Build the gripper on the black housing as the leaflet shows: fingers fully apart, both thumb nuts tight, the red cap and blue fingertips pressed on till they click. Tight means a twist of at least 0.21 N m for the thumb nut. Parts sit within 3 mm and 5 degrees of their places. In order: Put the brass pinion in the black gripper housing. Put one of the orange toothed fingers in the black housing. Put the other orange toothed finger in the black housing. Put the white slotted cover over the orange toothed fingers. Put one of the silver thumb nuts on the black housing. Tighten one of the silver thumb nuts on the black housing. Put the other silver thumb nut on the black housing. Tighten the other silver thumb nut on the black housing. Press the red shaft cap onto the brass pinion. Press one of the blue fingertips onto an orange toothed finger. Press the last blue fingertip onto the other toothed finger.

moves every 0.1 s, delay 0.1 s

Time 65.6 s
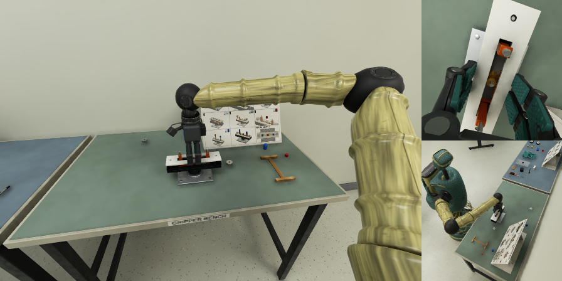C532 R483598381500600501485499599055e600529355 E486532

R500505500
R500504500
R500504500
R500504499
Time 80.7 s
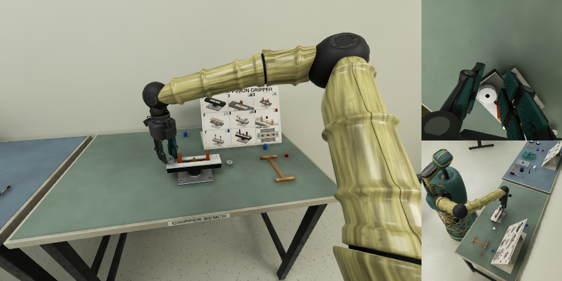C532 R457597380500600499560500580033e572514355 E486532

R497500492500446500500
R499500491499445500500
R500500491499445500500
R501500491499446500500
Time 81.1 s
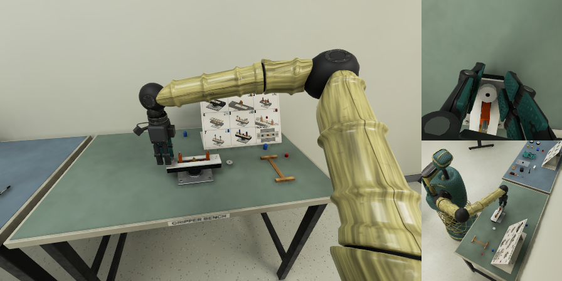C532 R456597376501600500481500598033e574522359 E486532

R503500492499447501500
R505500493500448501500
R506500494500449500500
R505500495499459500486
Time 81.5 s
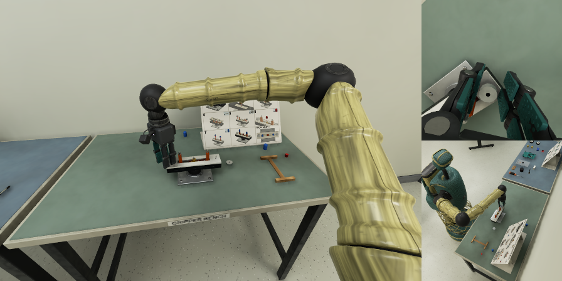C532 R458597373500600500416500554033e577529362 E486532

R502500498499478500500
R499500501500501499500e499503501
R496500503500527499500
R494500505500545500500
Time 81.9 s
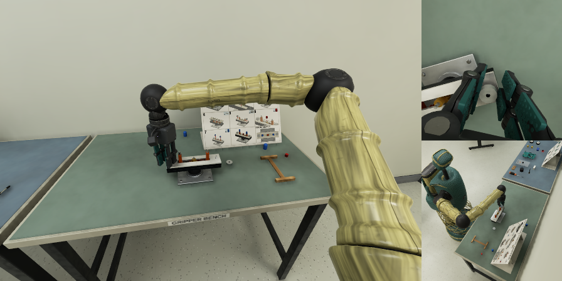C532 R458596373500600499415501553027e577530362 E486532

R494500507501551500500
R495501508501554499490
R496501509501555499500
R498501510501556499500
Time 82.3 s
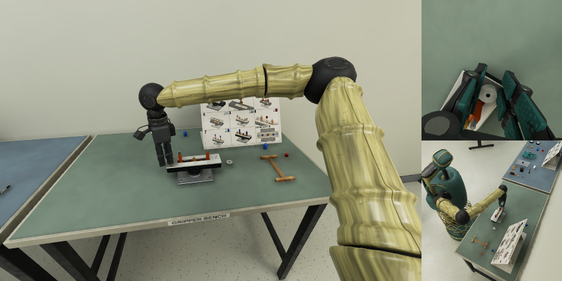C532 R456596376500600499479501598026e574522360 E486532

R500501510501556499500e495482492
R502500510501556499500e496483492
R504500509501553499500
R505500507502548499500
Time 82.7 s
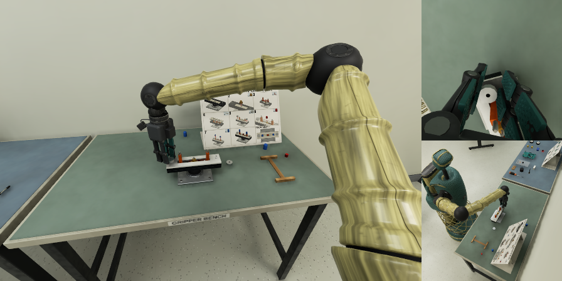C532 R457597380500600498559501581026e572515356 E486532

R503500504502529499500
R501500502501510499500
hold
hold
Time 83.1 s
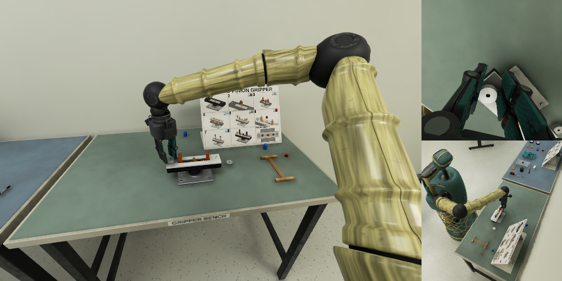C532 R458597381500600499578501563026e572512354 E486532

R500500501501502500510
R500500500501500500507
R498500498501481500500
R496500495500461500500
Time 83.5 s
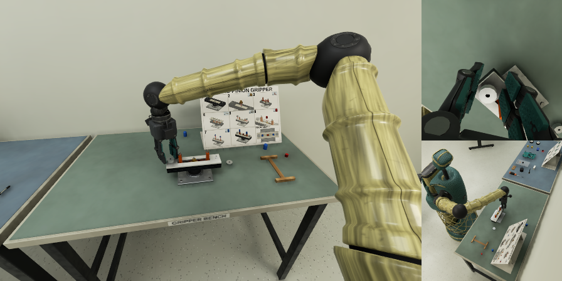C532 R458597381500600500571500571034e572513355 E486532

R496500493500450500500
R496500492500446500500
R498500491500445500500
R500500491499445500500
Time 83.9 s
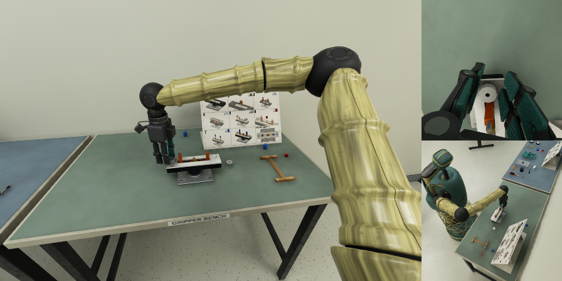C532 R456597377500600500498500600034e573521359 E486532

R502500491499446500500
R503501492499447500500
R505500493500448500500
R506500495500449500485
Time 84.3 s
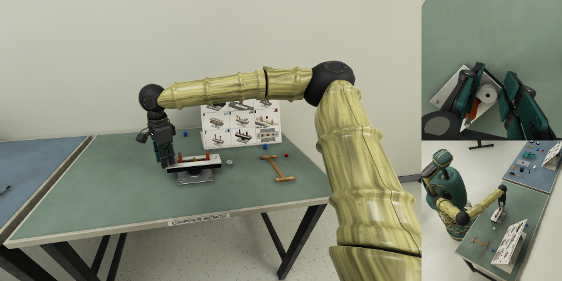C532 R458597374501600500426500567034e577528362 E486532

R505500496499462500500
R502500498499482500500
R498500500500507500500e499502501
R495500502500532500500
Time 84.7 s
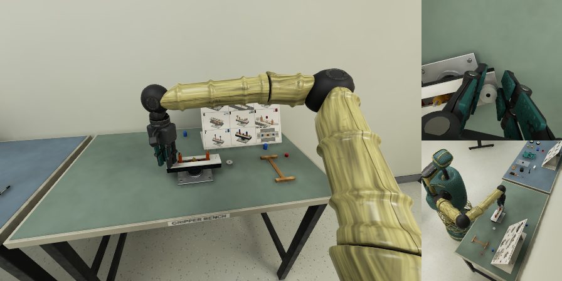C532 R459597373500600500410500543025e578531363 E486532

R493500505500546500500
R494500506500551500490
R495500508501553500500
R497500509501554499500
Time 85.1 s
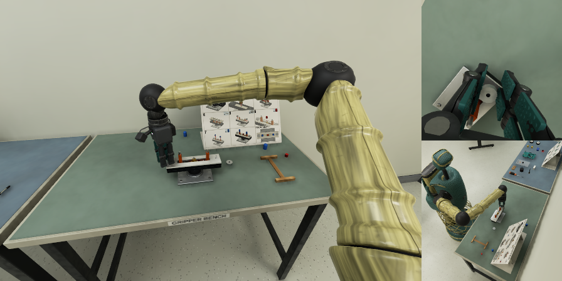C532 R457597376500600499464501593025e575524360 E486532

R498500509501555499500
R500500509501556499500
R502500509501555499500
R504500508501552499500e497483491
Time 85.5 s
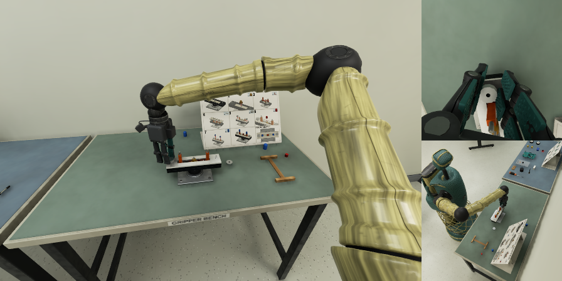C532 R457597379500600499546501589025e572516356 E486532

R504500506502544499510e498486492
R502500504501527499508e497490494
R500500501501504499500
R497499497501477500500
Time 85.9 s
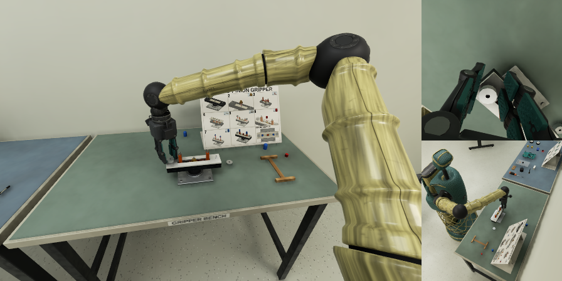C532 R458597381500600499577500563033e572512354 E486532

R496500494500458500500
R497500493500449500500
R497500492500445500500
R498500491500444500500
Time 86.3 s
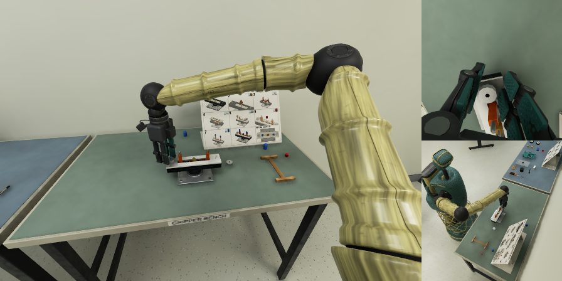C532 R456597378500600500515500599033e573519358 E486532

R500500491499445500500
R502500492499446500500
R504500492499447500500
R505500493499448500500
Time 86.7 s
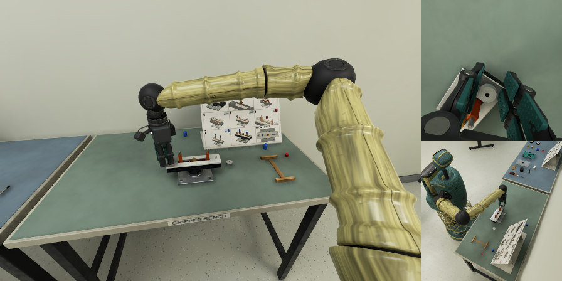C532 R457597374500600500437500577033e576527361 E486532

R506500495499452500486
R504501497500466500500
R502500498500486500500
R497500501500512500500
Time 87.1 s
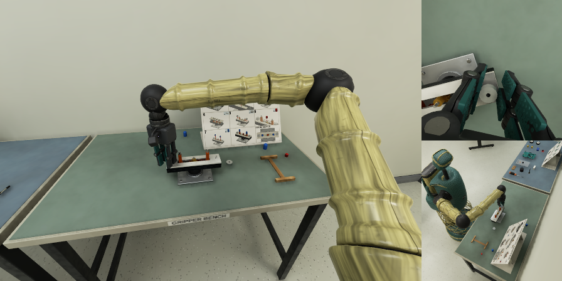C532 R459597373501600500407501537026e578531363 E486532

R494500503500536500500e494492498
R493500505500549500500
R494500507501552500490
R495500508501554500500
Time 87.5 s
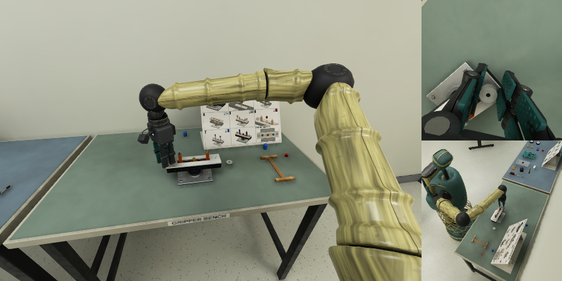C532 R457597375500600499449501586026e575526361 E486532

R497500509501555499500
R499500509501556499500
R500500509501556499500e495483492
R502500509501554500500
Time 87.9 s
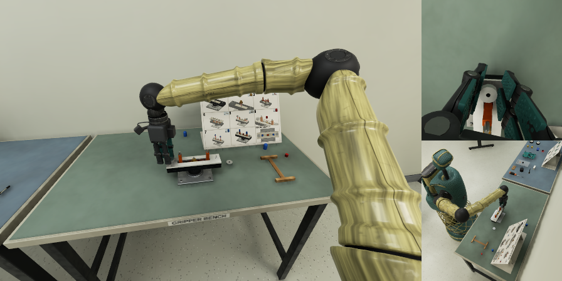C532 R457597379500600499530501595026e573518358 E486532

R504500508502552499500
R503500506502541499510
R502500504501522499507
R499500501501499500500
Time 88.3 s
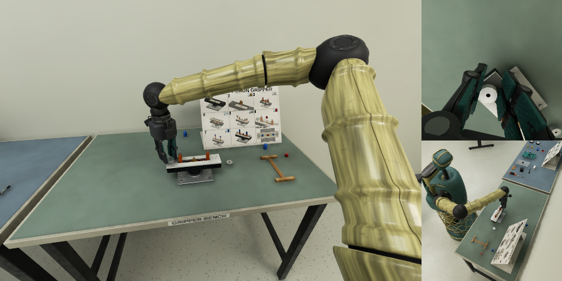C532 R458597381500600499579501562036e572512354 E486532

R497500497501473500500
R496500493500455500500
R496500492500447500500
R497500492500445500500
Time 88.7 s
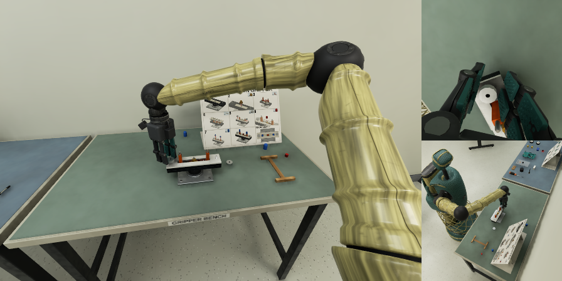C532 R457597379501600500531500595033e573518357 E486532

R499500491500445500500
R501500491499446500500
R503500492499446500500
R504500493499447500500
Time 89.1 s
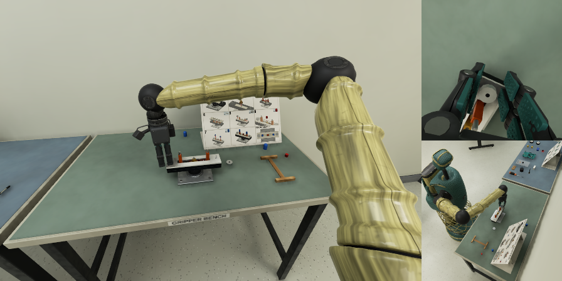C532 R457597375501600500450500587033e575526361 E486532

R505500493499449500500
R505500495499454500500
R503500497500472500500
R501500499500490500500
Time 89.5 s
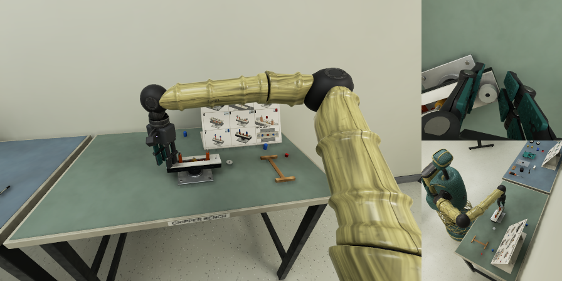C532 R459597373501600500408500540033e578531363 E486532

hold
hold
R500500499500499500485
R500500499500500500500
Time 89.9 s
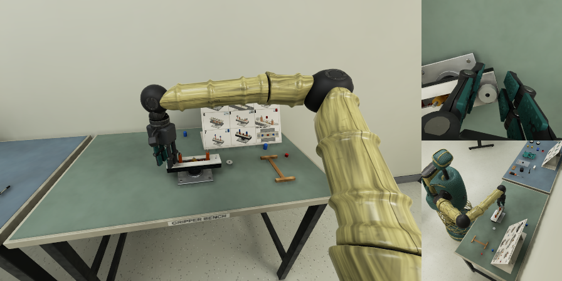C532 R459597373501600500407501538032e578531363 E486532

R498500501500518500500e498499500
R494500504500539500500
R494500506500550500500
R495500507501552500500
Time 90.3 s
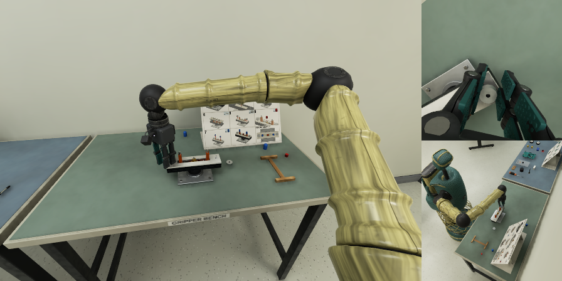C532 R457597374500600499436501577025e576528362 E486532

R496500508501553499490
R498500509501553499500
R500500509501553499500
R502500509501554499500e496483492
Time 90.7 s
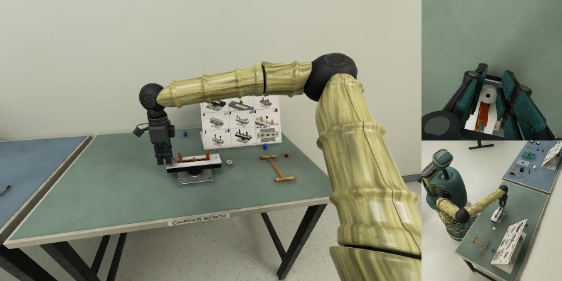C532 R456597378500600499512501599025e573520359 E486532

R503500508501554499500
R505500507501551499500
R504500505501539498510
R502500503501520498508
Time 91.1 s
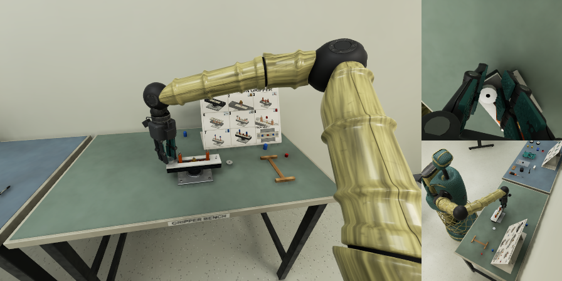C532 R458597381500600499576501565030e572513355 E486532

R500500500501496499500
R497500496501471500500
R496500493500454500500
R496500492500447500500
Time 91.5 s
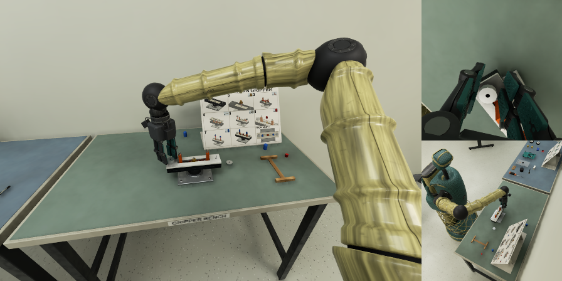C532 R457597379500600500549500587033e572516357 E486532

R497500491499445500500
R499500491499444500500
R501500492500445500500
R503500492500446500500
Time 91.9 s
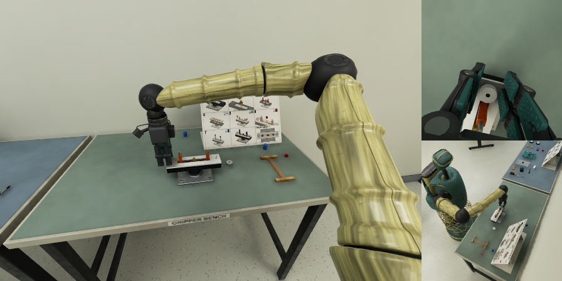C532 R457597376501600500467500594033e574524360 E486532

R504500492499448500500
R505500494499449500500e508520507
R505500495499454500486
R504500497499472500500
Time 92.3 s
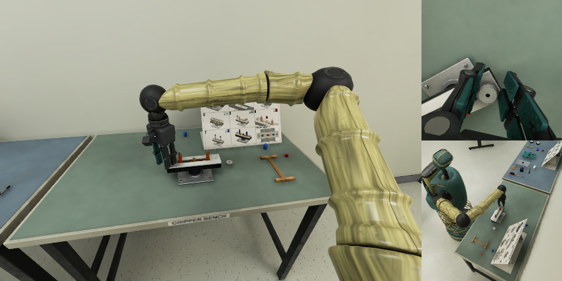C532 R459597373500600500411500545031e578532363 E486532

R500500499500494500500
R497500502500520500500
R494500504500541500500
R494500506500550499500
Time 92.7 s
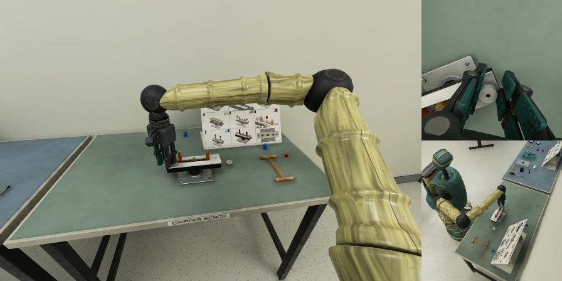C532 R458597374500600499423500564027e577530362 E486532

R494500507501552499490
R496500508501553499500e493485494
R498500509501554500500
R500500509501554500500
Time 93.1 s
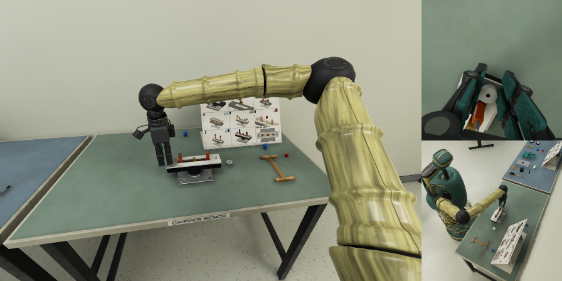C532 R456597377500600499493501600026e574523360 E486532

R501500509501555499500
R503500508501554499500
R504500507501551499510
R504500505501537499506
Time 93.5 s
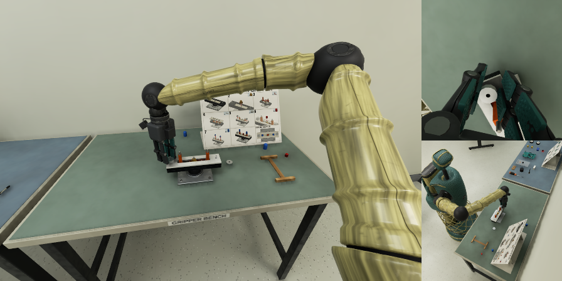C532 R457597380500600498569501573030e572514355 E486532

R502500502501518499500
R499499499501493500500
R496499496501468500500
R496500494500453500500
